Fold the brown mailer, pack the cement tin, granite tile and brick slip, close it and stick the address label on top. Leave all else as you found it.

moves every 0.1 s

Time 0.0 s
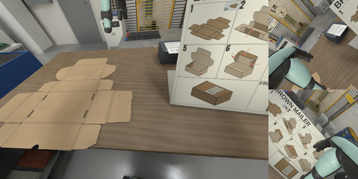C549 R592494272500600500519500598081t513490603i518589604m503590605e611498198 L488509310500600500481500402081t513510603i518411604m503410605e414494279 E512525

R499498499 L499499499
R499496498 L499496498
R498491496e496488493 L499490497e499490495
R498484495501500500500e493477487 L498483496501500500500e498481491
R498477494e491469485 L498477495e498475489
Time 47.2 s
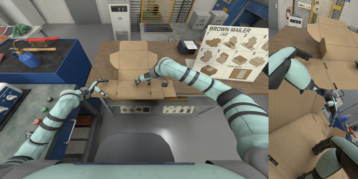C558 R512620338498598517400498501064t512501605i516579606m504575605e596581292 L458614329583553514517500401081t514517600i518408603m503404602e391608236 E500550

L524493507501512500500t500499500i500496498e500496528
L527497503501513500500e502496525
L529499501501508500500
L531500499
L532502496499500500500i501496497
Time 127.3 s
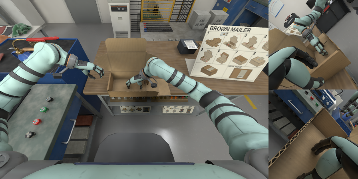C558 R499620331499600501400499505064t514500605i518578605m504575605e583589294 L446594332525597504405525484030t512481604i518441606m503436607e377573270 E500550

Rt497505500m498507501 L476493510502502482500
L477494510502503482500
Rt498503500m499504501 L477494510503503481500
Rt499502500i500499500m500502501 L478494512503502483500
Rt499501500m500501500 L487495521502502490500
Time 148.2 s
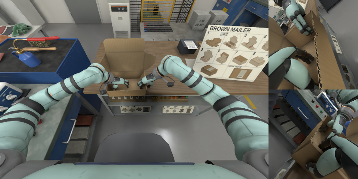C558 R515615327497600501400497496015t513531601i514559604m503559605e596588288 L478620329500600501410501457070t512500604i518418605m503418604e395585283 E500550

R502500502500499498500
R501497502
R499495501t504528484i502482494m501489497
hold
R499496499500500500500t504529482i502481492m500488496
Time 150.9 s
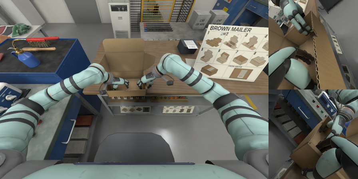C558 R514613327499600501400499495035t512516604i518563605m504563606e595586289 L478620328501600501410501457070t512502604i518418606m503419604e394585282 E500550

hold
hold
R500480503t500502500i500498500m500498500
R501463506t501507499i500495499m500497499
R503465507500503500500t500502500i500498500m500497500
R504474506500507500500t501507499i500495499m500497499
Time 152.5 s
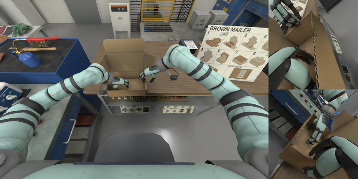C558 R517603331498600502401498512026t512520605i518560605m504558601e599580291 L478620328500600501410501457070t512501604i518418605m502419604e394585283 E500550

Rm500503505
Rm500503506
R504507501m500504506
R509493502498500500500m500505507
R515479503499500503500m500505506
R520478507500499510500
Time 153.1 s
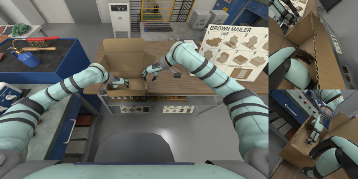C558 R520598332495600501401495512029t512519605i518560605m504562608e601577290 L478620328501600501410501457070t513502604i518419606m503419604e394585282 E500550

R523486509501498515500m500498498
R523491510502497518500m500497497
R523493510502497518500
R523493510502497518500
R523493511502498518500
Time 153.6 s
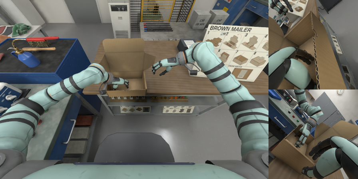C558 R532592337463593503407463506028t512519605i518560605m504560606e607584280 L477620328501600501410501457070t512502604i518419606m503419604e394585282 E500550

R523494511501498518500
R521494512501497517500
R512495521501498511500
R502496531
R496496536
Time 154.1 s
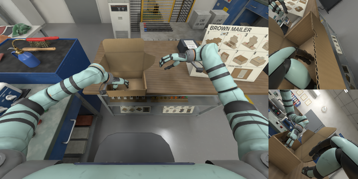C558 R539589348441581503419441502028t512519605i518560605m504560606e602586282 L477620328501600501410501457070t512502604i518419606m503419604e393585282 E500550

R494496534
R486495523
R477495509
R477497494
R482498482
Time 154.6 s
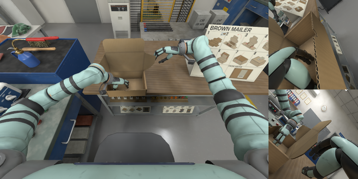C558 R531588357442581503419442502028t512519605i518560605m504560606e595584290 L478620328501600501410501457070t512502604i518419606m503419604e394585282 E500550

R488499474
R492499470
R488499471
R481499475
R474499481
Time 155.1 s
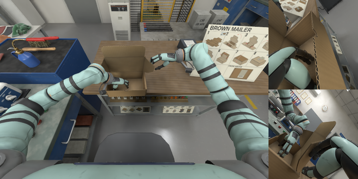C558 R524588342442582504418442503026t512519605i517557604m504560606e599590282 L477620328501600501410501457070t512502604i518419606m503420604e393585282 E500550

R469499488
R468499497i501504502e481507508
R470500502i500501501
R484500494m500504501
R502499482i500499499m500504500
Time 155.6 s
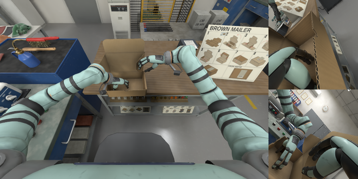C558 R510588339442582503418442502027t512519605i518560606m504558605e593593284 L478620328501600501410501457070t512502604i518419606m503419604e394585282 E500550

R521498473m500504500
R532499471
R523500482
R508500494m500499500
Rm500498500
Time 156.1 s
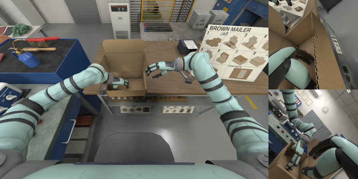C558 R520588328442581504419442502029t512519605i518559605m504562605e602594275 L477620328501600501410501457070t512502604i518419606m503419604e393585282 E500550

hold
R500499500
hold
R501499500
hold
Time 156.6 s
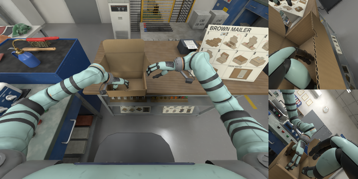C558 R520588328442582503418442502028t512519605i518560605m504560605e603594275 L477620328501600501410501457070t512502604i518419606m503419604e394585282 E500550

hold
R500499500
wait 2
R522499493 L499484497
R542499485500500499500t500497500i500502500m500502500 L499461494
R535498480500500495500t500496500i500504500m500503500 L501447493t500502500
R518498478500500489500t500498500i500502500m500502500 L501448491500501501500t500499500i500502500m500503500e497470513
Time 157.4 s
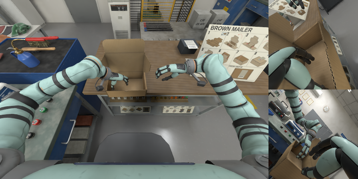C558 R532588323445583503417445503032t512517605i518561605m504561605e611591266 L477606326500600500410500457072t512503604i518418606m503418605e391576285 E500550

R506498479499499485500t500494500i500506500m500506500 L500466490504506501500t500495500m500502500
R500498480499499484500t501498500i500502500m500502500 L501485489507512502500t501486501i500506501m500504500
R498498481499499484500t501493500i500506500m500506500 L501493488509515503500t500497500i500503500m500504500
R499498480499499484500t500498500i500501500m500501500 L501495488509515503500t500492500i500505500m500504500
R500498479499499484500t500493500i500506500m500506500 L502495487509515503500t501480498i499514500m500508500
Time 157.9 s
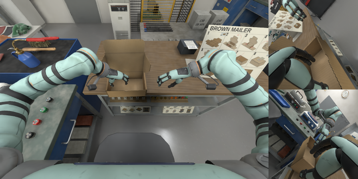C558 R535588312472596502404472502043t513511605i518567605m504567605e619578267 L478597321496599514403500477058t513494605i518424606m503423605e391572287 E500550

R499498479499499483500t500498500i500502500m500502500 L502495487510515503500t500498499i500501499m500504500
R499498479499499483500t500494500i500507500m500507500 L502495487510515503500t500504500i500501499m500504500
R499498481499499485500t500490500i500510500m500510500 L503497486509515503500t499508500i500499499m500503500
R499498489499500491500t500489500i500511500m500511500 L508504481507511502500i500502500
R500499496 L513512477505507501500
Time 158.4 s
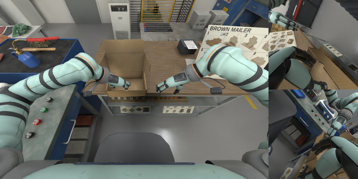C558 R536588303499600501400499502066t513500605i518579605m503578605e621565273 L481596314497595532400496503049t513491604i518430605m503430605e391573287 E500550

L515523479e511526497
L514533486500501500500e512533492
L507534498e508528488
L501529509
L499517515
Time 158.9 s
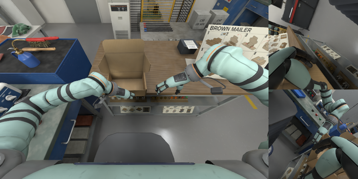C558 R536588303499600501400499502072t513497605i518581605m503581605e621565272 L486612310498594534400496506048t512491604i518431605m503430605e395586282 E500550

L499505517
L499499518
L499498518
L499498519
L499498519
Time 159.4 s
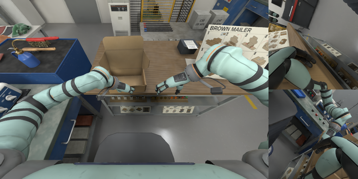C558 R536588303499600501400499502072t513497605i518581605m503581605e621565272 L486614320498594534400496506048t512491604i518431605m503430605e397585284 E500550

L499498518
L499498518
L499499518
L499498515
L499490503
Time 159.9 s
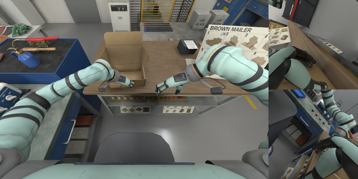C558 R536588303499600500400499502072t513497605i518581605m503581605e621565272 L485613331498594534400496506048t513491604i518431605m503430605e399583287 E500550

L497482490e496494501
L485473487
L472467490
L464464492
L463465492499500500500t500502500i500497500m500497500
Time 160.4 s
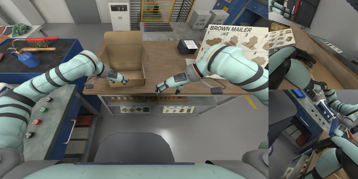C558 R536588302499600500400499502072t513497605i518581605m503581605e621565272 L475599326498594534400496506048t512491604i518431605m503430605e389573284 E500550

L472475483493498500500t500504500i500496500m500496500
L482485472487497499500t500502500i500498500m500498500
L486489467485496499500t500506500i500494500m500494500
L487490465484495499500t500502500i500498500m500498500
L487490465484495499500t500507500i500493500m500493500e486487484
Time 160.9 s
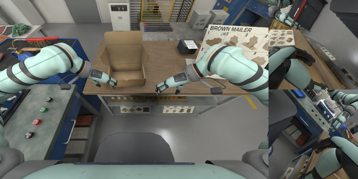C558 R536588303499600500400499502072t513497605i518581605m503581605e621565272 L464590311498599514400498500059t512496604i518425605m503425605e378561276 E500550

L487491468485496499500t500506500i500494500m500494500e486488483
L492495480490497499500
hold
L500499498
hold
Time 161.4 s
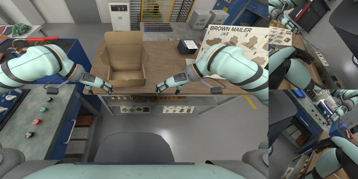C558 R536588303499600500400499502072t513497605i518581605m503581605e621565272 L461588302499600500400499496071t512502604i518419605m503419605e374557271 E500550

L500498499
hold
R499498498
hold
hold
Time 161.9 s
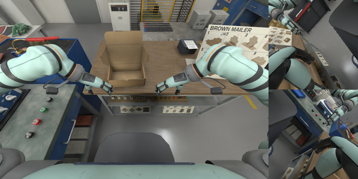C558 R536588302499600500400499502072t513497605i518581605m503581605e621565273 L461588302499600500400499496071t512502604i518419605m503419605e374557271 E500550

hold
E492499
E470495
R500499498 E438490
E406485
E381482
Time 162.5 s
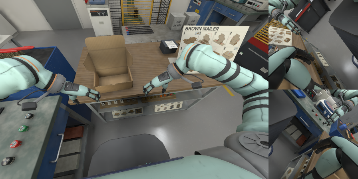C556 R520588308499600500402499480072t513497605i518581605m503581605e609565298 L446589292499600500403499474071t512502604i518419605m503419605e368558243 E487548

E368480
E369480
E385483
E414487
E450492
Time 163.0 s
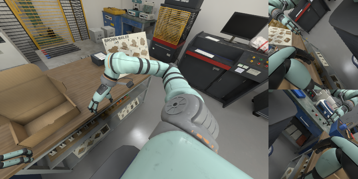C548 R469591304499600500435499424072t513497605i518581605m503581605e547568350 L421591246500600499439499421071t512502604i518419605m503419605e389561160 E450543

hold
hold
hold
hold
hold
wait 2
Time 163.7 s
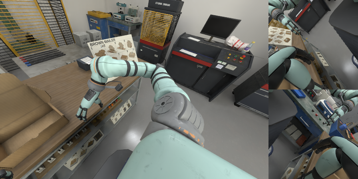C546 R463592301499600500441499419072t513497605i518581605m503581605e537569353 L420592240500600499446499416071t512502604i518419605m503419605e395561151 E445542

B500497500
B500492500
B500486500
B500480500
B500475500
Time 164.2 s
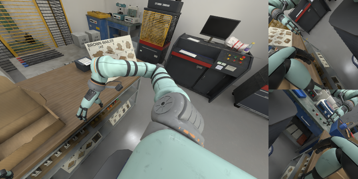C546 R463591301499600500441499419072t513497605i518581605m503581605e537569353 L420592240500600499446499416071t512502604i518419605m503419605e395561151 E445542

B500470500
B500465500
B500460500
B500455500
B500451500
